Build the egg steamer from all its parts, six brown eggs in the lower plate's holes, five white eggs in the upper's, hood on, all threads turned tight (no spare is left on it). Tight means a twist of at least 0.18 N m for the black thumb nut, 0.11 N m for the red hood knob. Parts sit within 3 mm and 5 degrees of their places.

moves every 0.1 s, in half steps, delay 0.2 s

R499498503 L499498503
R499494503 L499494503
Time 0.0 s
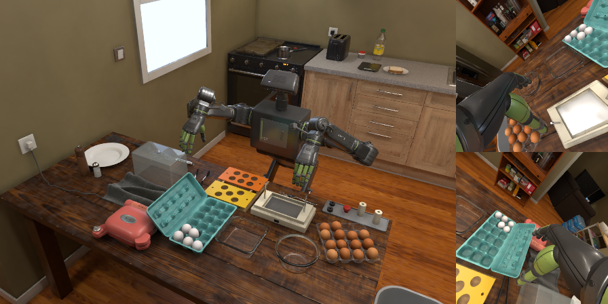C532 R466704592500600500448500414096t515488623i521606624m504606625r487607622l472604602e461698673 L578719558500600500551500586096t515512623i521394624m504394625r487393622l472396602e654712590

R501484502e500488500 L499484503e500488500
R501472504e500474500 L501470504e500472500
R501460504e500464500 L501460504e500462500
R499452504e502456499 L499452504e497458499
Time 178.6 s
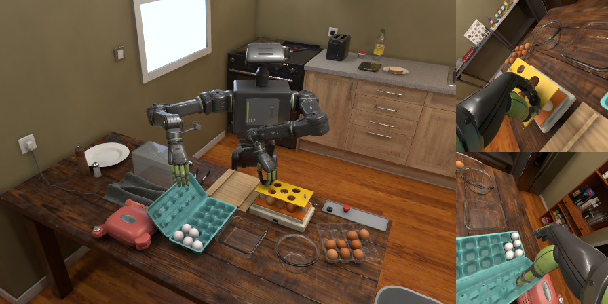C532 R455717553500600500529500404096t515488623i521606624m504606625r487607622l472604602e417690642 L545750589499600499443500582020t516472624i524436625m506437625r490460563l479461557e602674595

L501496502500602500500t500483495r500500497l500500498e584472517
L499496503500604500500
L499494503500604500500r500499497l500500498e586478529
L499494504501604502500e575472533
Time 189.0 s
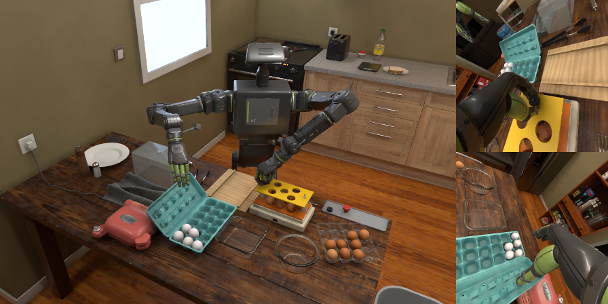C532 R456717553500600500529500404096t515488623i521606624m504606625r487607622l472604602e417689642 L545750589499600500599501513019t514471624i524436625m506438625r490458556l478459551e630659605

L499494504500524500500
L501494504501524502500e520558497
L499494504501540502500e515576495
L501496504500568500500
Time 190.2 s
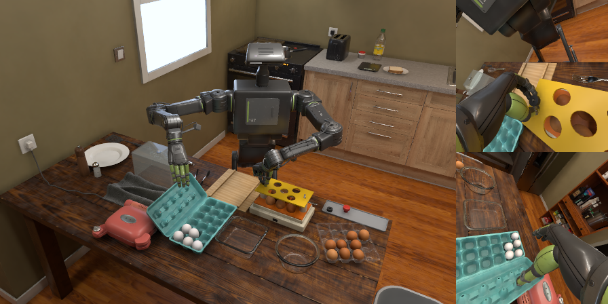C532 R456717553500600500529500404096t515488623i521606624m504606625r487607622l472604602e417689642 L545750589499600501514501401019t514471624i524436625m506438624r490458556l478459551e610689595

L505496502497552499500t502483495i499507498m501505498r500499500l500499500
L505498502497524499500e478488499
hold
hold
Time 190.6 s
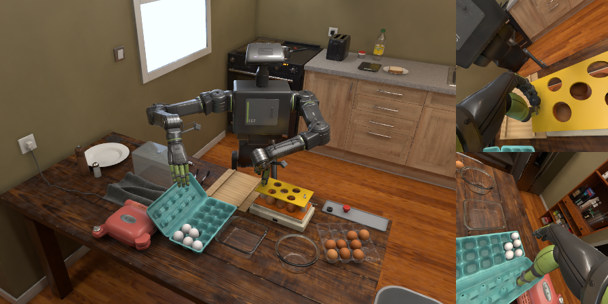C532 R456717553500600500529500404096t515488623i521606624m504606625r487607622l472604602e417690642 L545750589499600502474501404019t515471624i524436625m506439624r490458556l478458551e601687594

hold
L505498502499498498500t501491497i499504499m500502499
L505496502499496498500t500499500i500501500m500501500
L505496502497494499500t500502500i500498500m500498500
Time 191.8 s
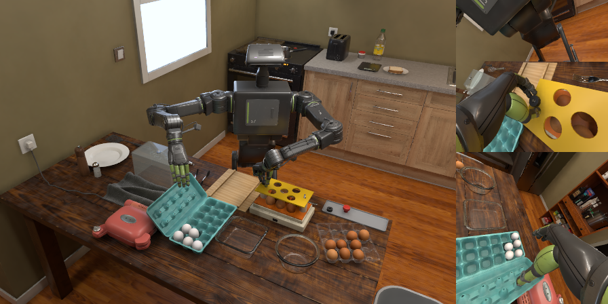C532 R456717553500600500529500404096t515488623i521606624m504606625r487607622l472604602e417691641 L545751589499600501552501415029t514476624i524432626m507432625r490459559l478459553e620687597

L501496502498394501500l501502503e567458530
L501498504499412503500l501501504
L501496504499434503500r500500502
L501498502501446502500r500500502e496436508
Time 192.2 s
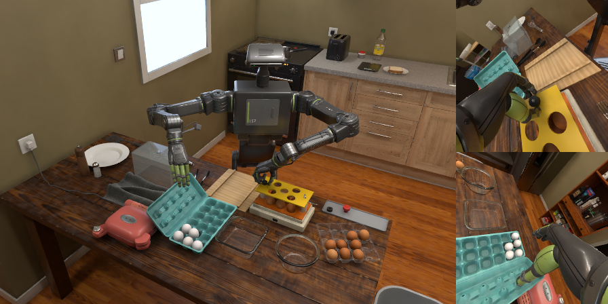C532 R456717553500600500529500404096t515488623i521606624m504606625r487607622l472604602e417690642 L545750589499600499598501480030t515476624i524431626m507431625r490460564l479461558e635679603

L502500499500450500500i500499500l500500501
L502498499500452500500
L503500503500458500500e470440506
L502498506500462500500e499490503
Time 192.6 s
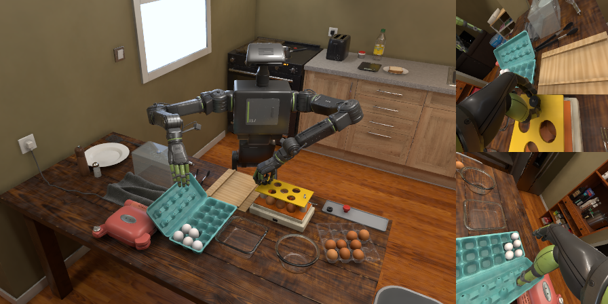C532 R456717553500600500529500404096t515488623i521606624m504606625r487607622l472604602e417690642 L545750589499600499599501512030t515476624i524431626m507431625r490460565l479461559e632663605

L502498506500464500500e525538498
L502498499501464502500
L503498497499464503500
L503498501500460500500
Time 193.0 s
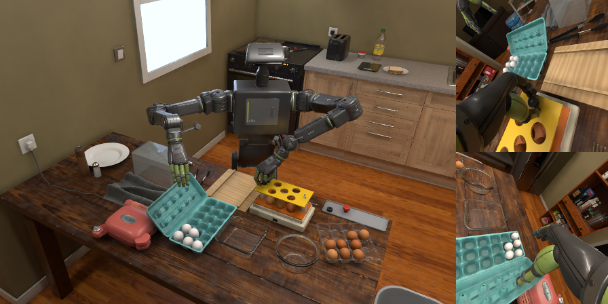C532 R456717553500600500529500404096t515488623i521606624m504606625r487607622l472604602e417689642 L545750589499600499592501538030t515476624i524430626m507431625r490460566l479461559e635666605

L501498502499438498500
L501498502499412498500e469548477
L501498502498396501500
L501498502498390501500e413530462
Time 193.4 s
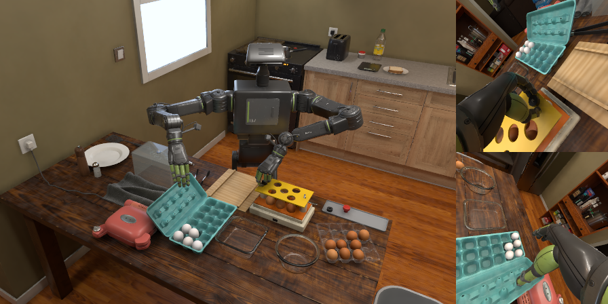C532 R456717553500600500529500404096t515488623i521606624m504606625r487607622l472604602e417690642 L545750589501600499566500575030t515476624i524430626m507431625r490460566l479461559e633676602

L503498501500386500500
L503500501499386498500e393528471
L504500505501386497500e394524480
Re499496498 L504500505501388497500e395482490
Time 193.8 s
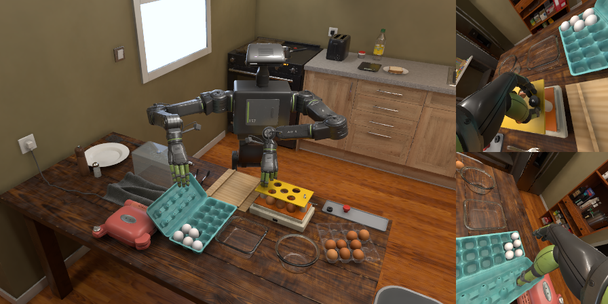C532 R456717553500600500529500404096t515488623i521606624m504606625r487607622l472604602e417690642 L545750589500600499488501599030t515476624i524430626m507431625r490460566l479461559e614684595

L504500505501402497500e411460499
L504498505499422498500e434456504
L504498505499452498500e457470504
L503498501500480500500
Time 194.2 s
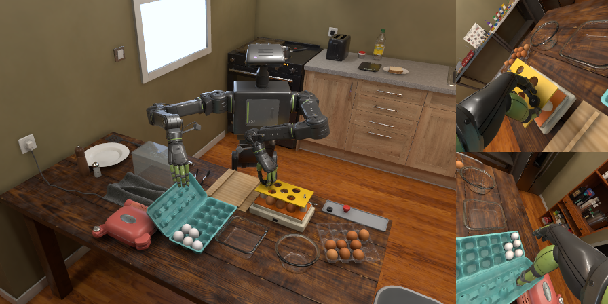C532 R455717553500600500529500404096t515488623i521606624m504606625r487607622l472604602e417690642 L545751590501600500426501567030t515476624i524430626m507431625r490460566l479461559e596678595

hold
hold
L501496502502502499500t500497500i500503500m500503500
L501496502500504500500t500495500i500506500m500505500
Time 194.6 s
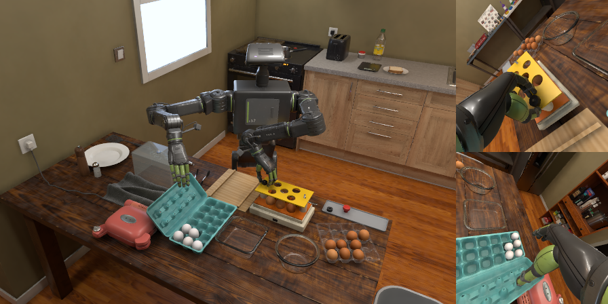C532 R456717553500600500529500404096t515488623i521606624m504606625r487607622l472604602e417689642 L546751589501600500420501560030t515476624i524430626m507431625r490460566l479461559e594677595

L501496502500506500500t500495500m500505500
L503498501500506500500t500498500i500506500m500506500
L503498501500504500500t500501500i500501500m500506500
L503498501500504500500t500497499i500502499m500501499
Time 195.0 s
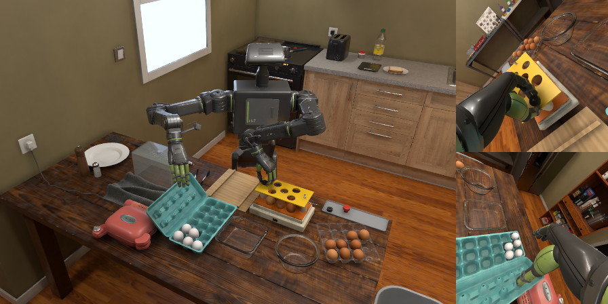C532 R456717553500600500529500404096t515488623i521606624m504606625r487607622l472604602e417689642 L545750589502600500422501563023t515474625i524435626m507436626r490460566l479461559e594676595

L501498502500504500500t501487497i499505498m499504498r500500499l500500499
L501498504500508500500t502477493i498510497m499507496r500500497l500500497
L503500503498522501500t502472490i498512496m499511495l501500497
L504500501498540501500t502474491i498513496r500500497
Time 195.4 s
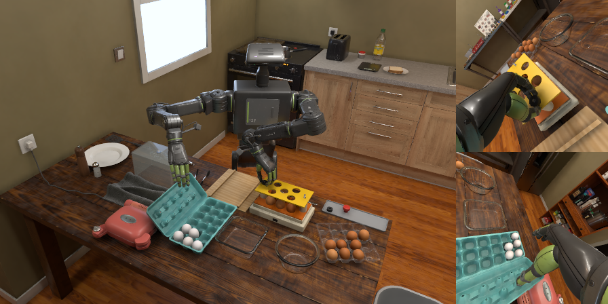C532 R456717553500600500529500404096t515488623i521606624m504606625r487607622l472604602e417689642 L545750589502600500426501568020t516472624i524437625m506437625r490460564l479461558e595676595

L504500501500562500500r500500497l501499497e530476502
Re501506497 L502500499500576500500i498514496
L503500501501584502500r500500497e558472508
L501498502501586502500t501477492i498512496m500508496r500500497l500500498
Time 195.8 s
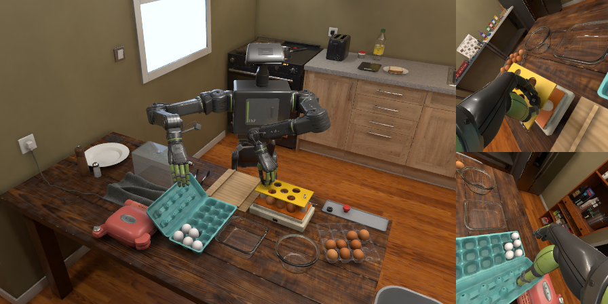C532 R456717553500600500529500404096t515488623i521606624m504606625r487607622l472604602e417689642 L545751589502600499459502591018t516471624i523437625m506439625r491460561l479460555e601672595

L501498502500586500500t501475491i498514495m500510496l500500498e568476513
Re501504497 L501498502500584500500t501478493i499512496m500508497r499499498l500500498
L499498503500584500500t500483495i499510497m500506498l500499498e575482521
L499498504501586502500r500499499
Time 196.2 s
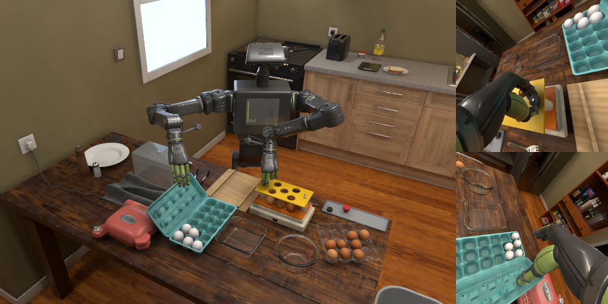C532 R456717553500600500529500404096t515488623i521606624m504606625r487607622l472604602e417689642 L545750589501600498521501598018t515471624i524437625m506438625r490460558l479460553e616666598

L499498504501586502500t501480494i498511497m500508497r500499499e558476527
L499498504501586502500t501482495i499510497m500507497r500499499l500499499
L500498506500586500500t502481494m500508496e499440522
L500498506502582499500r500498499
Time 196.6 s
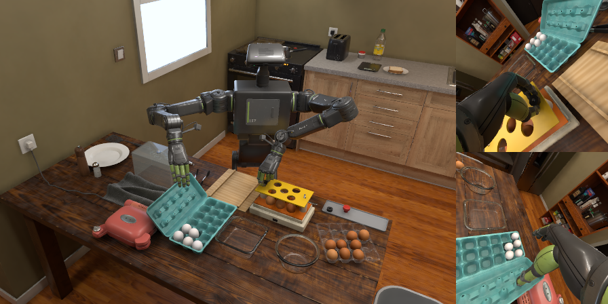C532 R456717553500600500529500404096t515488623i521606624m504606625r487607622l472604602e417690642 L545750589500600498575501566019t515471624i524437626m506438625r490459557l479459551e628661604

L500498506501558502500t502479493i498512496m499510496
L500498506501530502500t502477492i497514495m499511495
L500498506501516502500t502475491
L500498506500514500500
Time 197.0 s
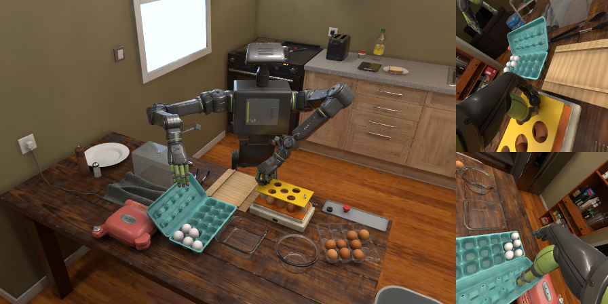C532 R455717553500600500529500404096t515488623i521606624m504606625r487607622l472604602e417689642 L545750589499600498596501528018t515471624i524437625m506438625r490457556l478458551e621648607

L499496504501514502500m500510496
L498496505501516502500e473486503
L500496506502516499500e484494501
L500496506502516499500
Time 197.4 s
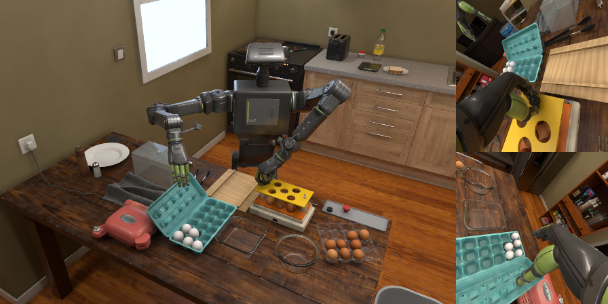C532 R456717553500600500529500404096t515488623i521606624m504606625r487607622l472604602e417690642 L545750589498600498598502517018t515471624i523437625m506438625r490457556l478458551e616645607

L500498506502514499500
L500498506500514500500e496504495
L501496508500516500500
L500496506500534500500e493510492
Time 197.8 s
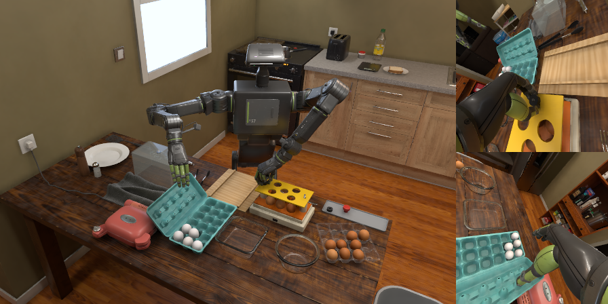C532 R456717553500600500529500404096t515488623i521606624m504606625r487607622l472604602e417690642 L545750589499600498600502506018t515471624i523436625m506438625r490457556l478458551e615645607

L498496507500562500500e493524486
L498496507500580500500e496544476
L498496507502586499500e502562470
L501496508502586499500e499576466
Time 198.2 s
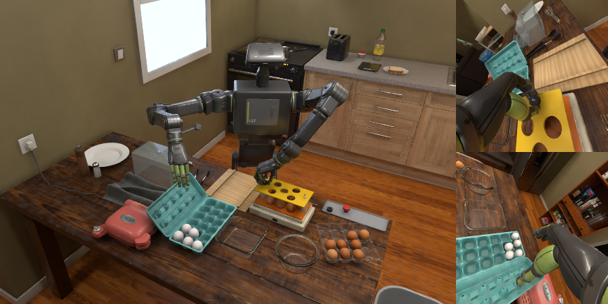C532 R456717553500600500529500404096t515488623i521606624m504606625r487607622l472604602e417690642 L545750589498600498594501467018t516471624i523436625m506439625r490457556l478458551e615650604

L502496506502586499500t498476491i498515495m500508496e490578470
L502496506500576500500e478568474
L501496504500560500500e478558480
L503496503501538502500t496479493i499514495m500507497
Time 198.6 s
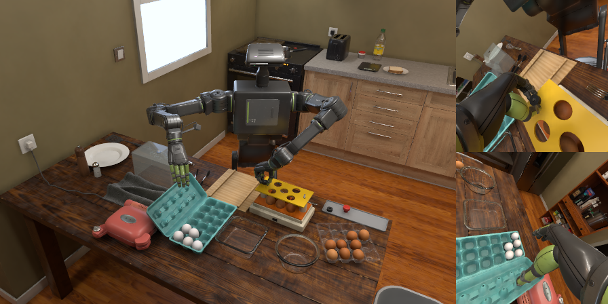C532 R455717553500600500529500404096t515488623i521606624m504606625r487607622l472604602e417690642 L545750590499600500558501419018t518471624i523436626m506440625r490457556l478458551e613665598

L503496503502516499500t496476492i499516495m500508497
Lt496477492
L503496503500500500500
hold
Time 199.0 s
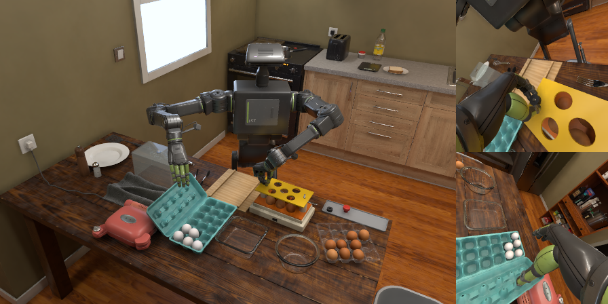C532 R456717553500600500529500404096t515488623i521606624m504606625r487607622l472604602e417690642 L545750590499600501543501410017t517470624i524436626m506440625r490457556l478458551e611669597

L503498503500506500500e497512497
L503500503500516500500e496524495
L505500502500526500500
L505500502500534500500
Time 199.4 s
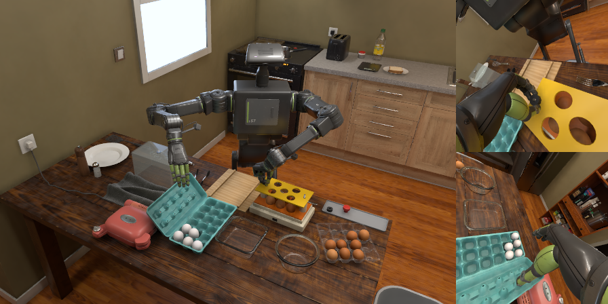C532 R456717553500600500529500404096t515488623i521606624m504606625r487607622l472604602e417689642 L545750590499600501536501407017t517470624i524436626m506440625r490457556l478458551e611671596

L505500502500534500500
L505500502500528500500t495477491i498516494m500507496
L505500502500518500500
hold
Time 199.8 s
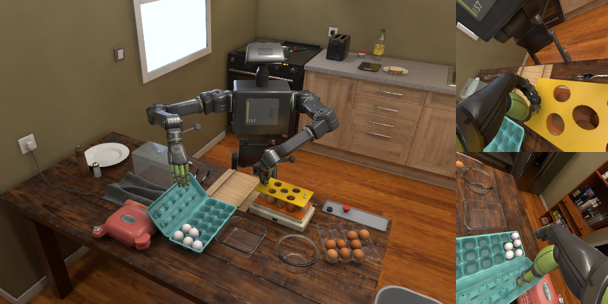C532 R455717553500600500529500404096t515488623i521606624m504606625r487607622l472604602e417689642 L545750590499600501517502402017t517470624i524436626m506440625r490457556l478458551e606673595

L507498502499504498500
hold
hold
L505498502498510501500
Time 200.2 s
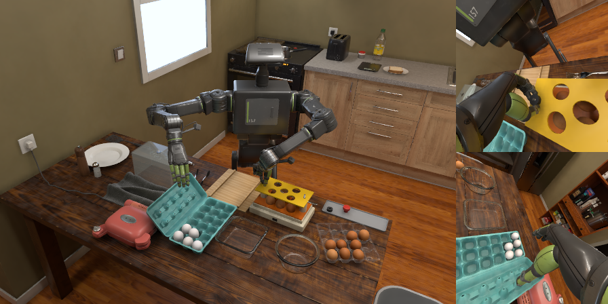C532 R456717553500600500529500404096t515488623i521606624m504606625r487607622l472604602e417689642 L545751590499600502513502401017t515470624i524436626m506440624r490457556l478458551e605673595

L505498502498524501500
L504498501500534500500
L503498501500536500500
L503498501500528500500
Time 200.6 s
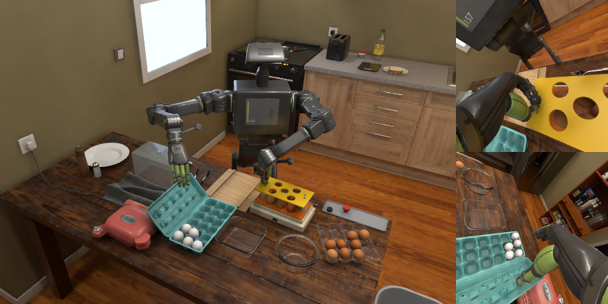C532 R456717553500600500529500404096t515488623i521606624m504606625r487607622l472604602e417689642 L545751590499600502499502400017t515469624i524435626m506440624r490457556l478458551e602674595

hold
Lt496479493i497518494m500506498
hold
hold
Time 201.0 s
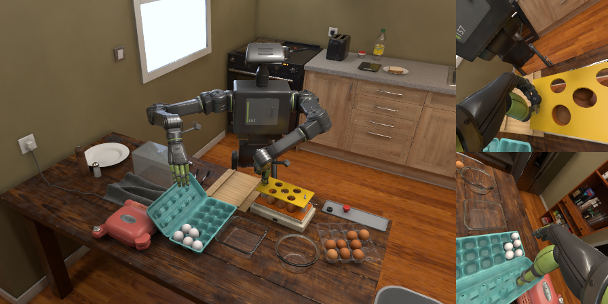C532 R456717553500600500529500404096t515488623i521606624m504606625r487607622l472604602e417689642 L545751590499600502488502401017t515469624i524435626m506440625r490457556l478458551e600674595

L502498499498506501500
L502500499498512501500
L503500501500516500500
L503498501500518500500
L503500501500514500500
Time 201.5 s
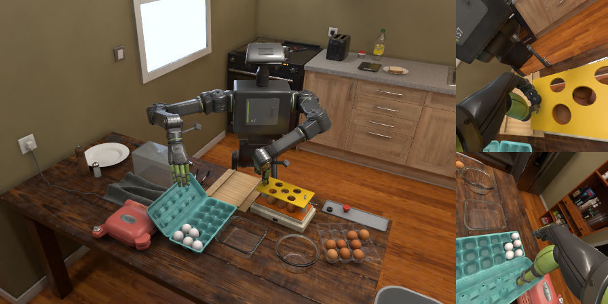C532 R456717553500600500529500404096t515488623i521606624m504606625r487607622l472604602e417689642 L545750590500600502481502402017t516470624i523434626m506441625r490457556l478458551e598674595

hold
hold
L504498499498502501500t501483494i498519493m500503499
Lt504485495
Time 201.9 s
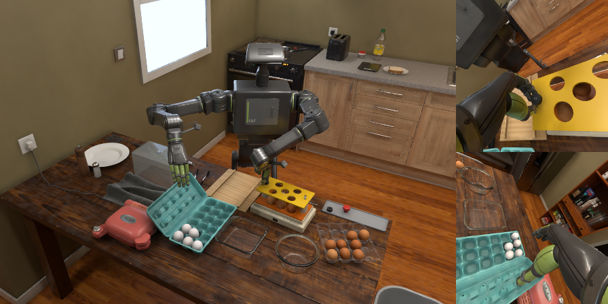C532 R455717553500600500529500404096t515488623i521606624m504606625r487607622l472604602e417689642 L545751590500600502475502403011t509465623i524435626m506443624r490457556l478458551e597674595

L504498499498500501500t502493498i499509498m500501500
L504498499498498501500t500501500i499499500m500499500
L504498499500496500500t500502500i499497500m500497500
L503500501500494500500t500504500i500496500m500495500
L503500503500482500500t502507500i500494499m500490500r500502502l500501502
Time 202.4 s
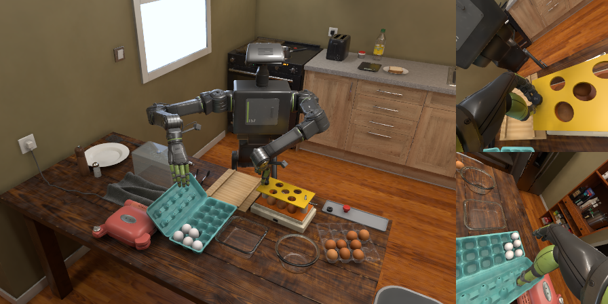C532 R456717553500600500529500404096t515488623i521606624m504606625r487607622l472604602e417689642 L545750590499600502476502403014t509467623i523433626m507442624r490457556l478458551e597674595

L502498506500464500500t504508501i500495500m500489501r500501504l500501503
L505498507500440500500t505506501i500497500m500493501r500502507l501502506
L506496504501420502500t504503501i500502500l501502505
L508496504501408502500l500500502
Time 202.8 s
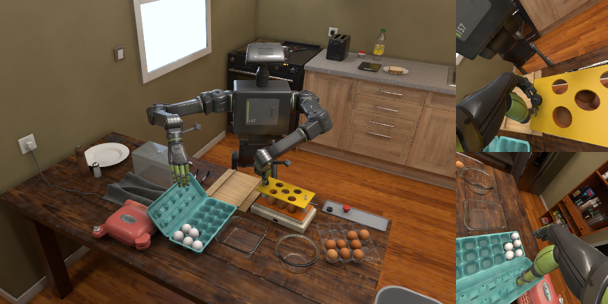C532 R456717553500600500529500404096t515488623i521606624m504606625r487607622l472604602e417689642 L545751590499600502503502400030t512474623i524428626m507431625r490458560l478460554e603674595

L510496503500404500500t503501501r500500502l500500502
L508496504500416500500r500500502l500500502e569474521
L506496504501432502500t503499500l501501503
L503496503501456502500t501499500r500500502l500500502
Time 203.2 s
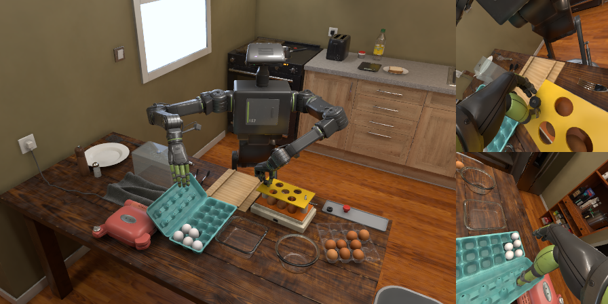C532 R456717553500600500529500404096t515488623i521606624m504606625r487607622l472604602e417690642 L547750590499600501564501423031t515477625i524430625m507431625r490459564l478461557e620670598

hold
L501498502
hold
Li500501500
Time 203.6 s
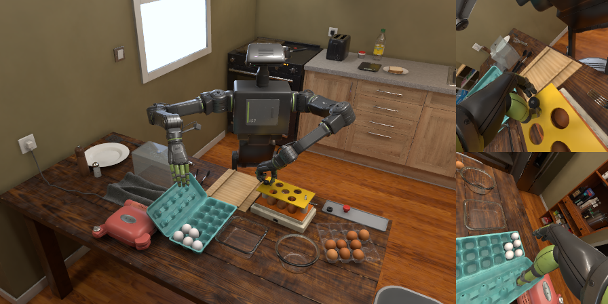C532 R456717553500600500529500404096t515488623i521606624m504606625r487607622l472604602e417690642 L547750590498600501577502437031t516477625i524430625m507431625r490459566l478461559e624668600

Li500505500m500504500
L502498499500502500500
L502500499500504500500i500505500m500504500
L500500500500506500500t499499500i500505500m500504500
L501498502500506500500i500505500m500504500
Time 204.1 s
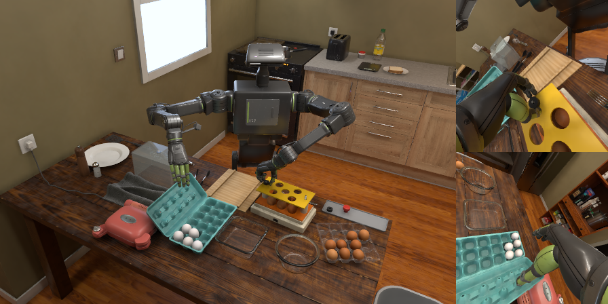C532 R456717553500600500529500404096t515488623i521606624m504606625r487607622l472604602e417690642 L547750590498600501577502436027t516477625i524435625m507434625r490459566l478461559e624669600

L503498503500504500500i500505500m500504500
L503498503498504501500i500503500m500504500
L503498501498504501500i500500499m500502501
L503498501500510500500t501487497i499505498m499503498r500500499l501500499
